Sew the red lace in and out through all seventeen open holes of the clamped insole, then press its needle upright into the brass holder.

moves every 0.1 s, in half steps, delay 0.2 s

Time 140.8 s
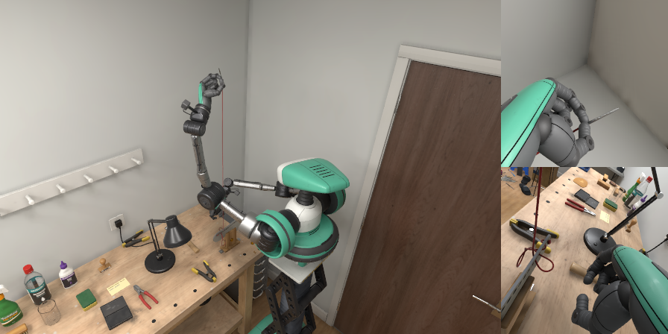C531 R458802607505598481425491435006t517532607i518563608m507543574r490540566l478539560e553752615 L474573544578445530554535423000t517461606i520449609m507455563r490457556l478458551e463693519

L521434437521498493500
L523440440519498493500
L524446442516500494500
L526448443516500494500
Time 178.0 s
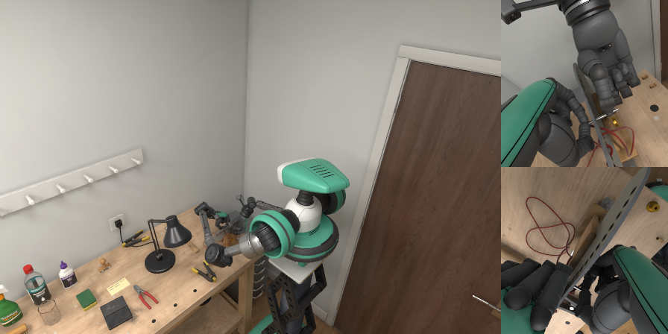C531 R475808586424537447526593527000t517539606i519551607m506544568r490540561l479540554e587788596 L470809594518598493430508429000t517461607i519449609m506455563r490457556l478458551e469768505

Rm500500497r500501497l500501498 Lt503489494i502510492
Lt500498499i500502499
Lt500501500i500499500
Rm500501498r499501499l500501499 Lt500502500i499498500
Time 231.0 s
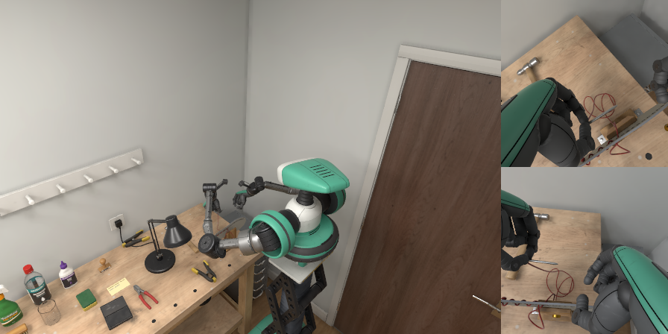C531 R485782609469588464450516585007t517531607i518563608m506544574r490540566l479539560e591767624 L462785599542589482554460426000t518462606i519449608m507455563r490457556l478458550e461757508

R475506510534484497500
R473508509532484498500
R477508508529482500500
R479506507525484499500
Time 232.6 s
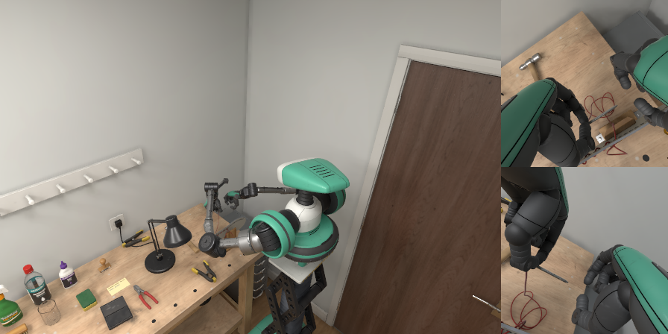C531 R475785614476597499430483569007t517531607i518563608m506544574r490540566l479539560e583762626 L462786600543589482557458429000t518462606i519449608m507455563r490457556l478458550e462757509

R476498473
R474498474
R479500480e471496492
R485500486
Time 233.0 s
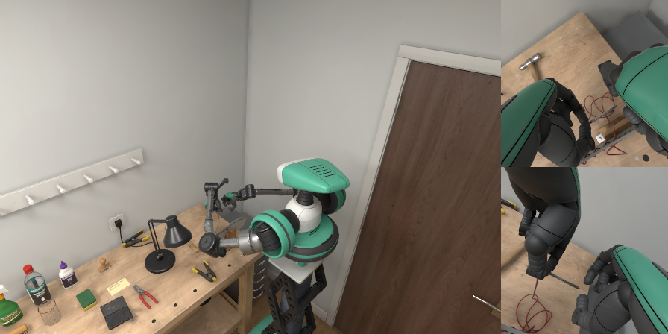C531 R471785610476597500430482570007t517531607i518563608m506544574r490540566l479539560e578763624 L462786600543589482557458429000t518462606i519449608m507455563r490457556l478458550e462757509

R494500492
R499498498500500500500 L502498501
hold
hold
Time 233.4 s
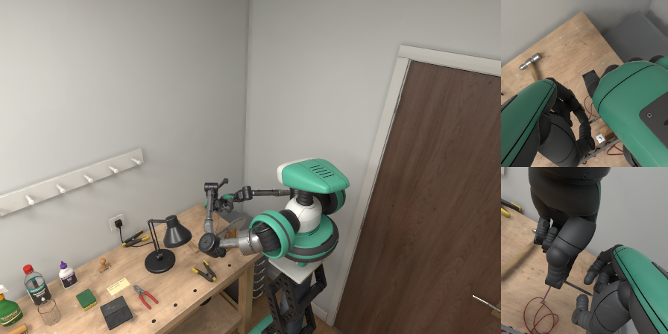C531 R468785607476597500430482570007t517531607i518563608m506544574r490540566l479539560e574763622 L462786600543589482557458429000t518462606i519449608m507455563r490457556l478458550e462757509

hold
Rt500505500i501495500
hold
Ri500495500
Ri500495500
Rt500501500i500495500
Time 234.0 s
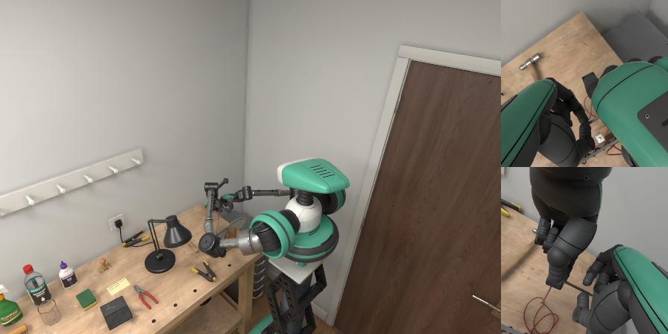C531 R468785607476597500430482570001t517536607i519558608m506544574r490540566l479539560e574763622 L462786600543589482557458429000t518462606i519449608m507455563r490457556l478458550e462757509

Rt500501500i501494500
Rt500503500i501496499
Rt500500499
Rt501504496i501495496m500500499r500500499l500500499
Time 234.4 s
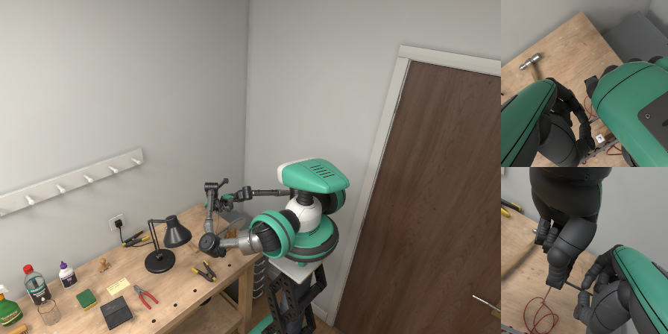C531 R468785607476597500430482570000t517537607i519553609m506544574r490540566l479539560e574763623 L462786600543589482557458429000t518462606i519449608m507455563r490457556l478458550e462757509

Rt502511493i502489493m500500497r500500497l500500497
Rt502513492i503487491l501500497
Rm500500497r500500497
Rt502515492i503486491m500500497r500500497l501501498 Lt500484491i504517486
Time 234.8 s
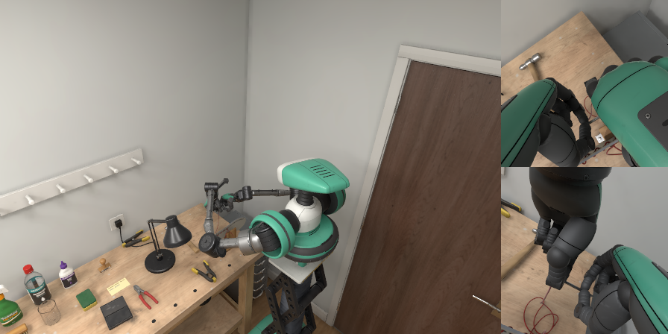C531 R468785607476597500430482570000t518538605i519551607m506544572r490540564l478539558e574763623 L462786600543589482557458429000t518462606i519449608m507455563r490457556l478458550e462757509

Ri503486490m500500497r500500497l501500498 Lt500492496i502509494
Rt502516491m500500497r500500497l500500498 Lt500500499i500501500
Rt502516490i503485489m500500497r500500497l500500498 Lt500501500i500499500
Lt500502500i500498500
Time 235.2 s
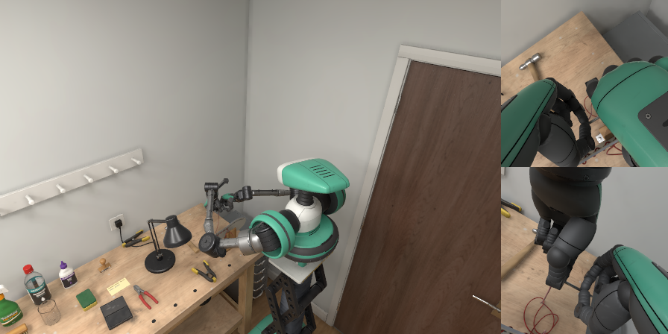C531 R468785607476597500430482570000t518538606i519551608m506544569r490540561l479539555e574763623 L462786600543589482557458429000t518462607i519449608m507455563r490457556l478458550e462757509

Rm500500497r500501498l500501498 Lt500503500i500497500
Lt500504500i499494500m500500502r500501501l500501501
Lt500507500i499491500m500501506r500501502l501503503
Rm500501498r500501499l500501499 Lt500504500r500502506l500501504
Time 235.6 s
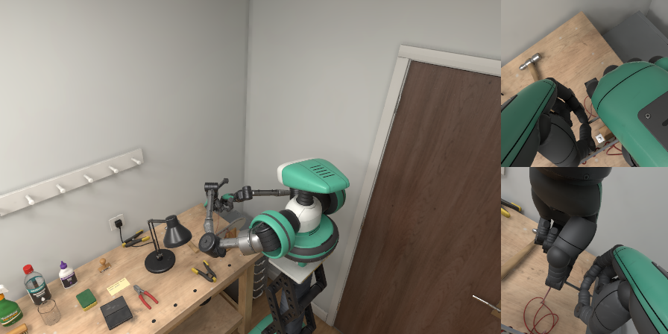C531 R468785607476597500430482570000t518538606i520551608m506544565r490540558l479540553e574763623 L462786600543589482557458429000t518465606i519446608m507455563r490457556l478458550e462757509

Lt500501500m500500506r500501504l500501503
Lm500500506r500501507l501501505
Rr499501499 Lr500501505l501501504
Lr500501503l501500504
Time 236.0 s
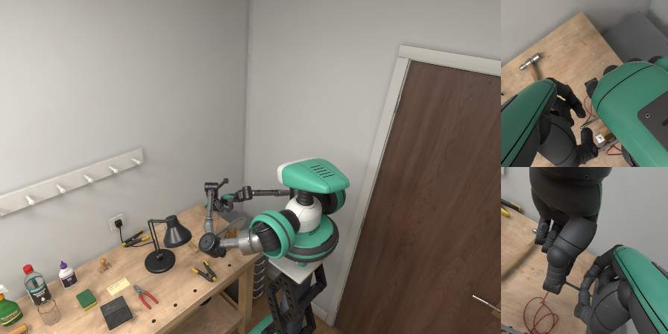C531 R468785607476597500430482570000t518538606i519551608m506545563r490541557l478541552e574763622 L462786600543589482557458429007t518469606i518438608m507456569r490459560l478460554e462757509

L498496499500498500500r500500502l500500502
L496490501
L490486497498498499500
L484488490498496501500
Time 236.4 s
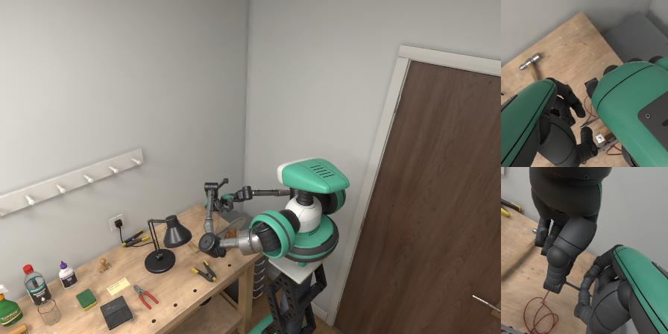C531 R468785607476597500430482570000t518538606i519551608m506545563r490542556l478541551e574763623 L462785600543589483558458430006t518468606i518438608m507456574r490460566l479461559e462757509

R500498500 L480496480497492503500
L483506472497490505500
L486512474495490503500
L491510481
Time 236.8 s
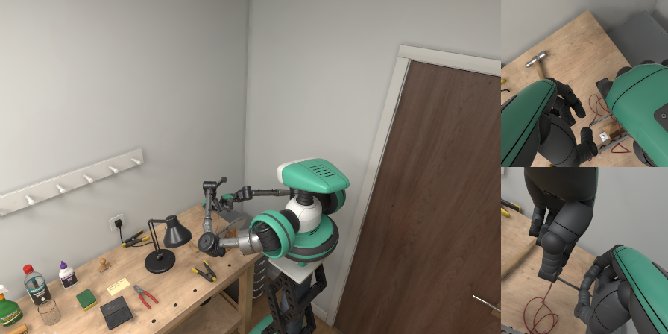C531 R468785607476597500430482570000t518538606i519551608m506545563r490542556l478541551e574763623 L459784597542589483561458433006t518468606i518438608m507456574r490460566l479461559e461756507

R500498500 L496506491498496501500
hold
hold
hold
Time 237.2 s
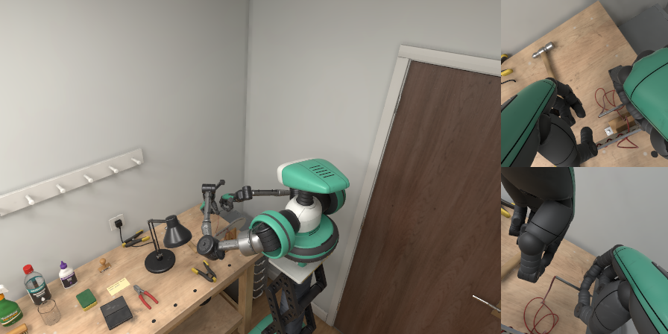C531 R468785607476597500430482570000t518538606i519551608m506545563r490542556l478541551e574763623 L457786594542589483565458437006t518468606i518438608m507456574r490460566l479461559e460757505

hold
L501500502
L507500506500502500500
L515500514
L520498520500504500500
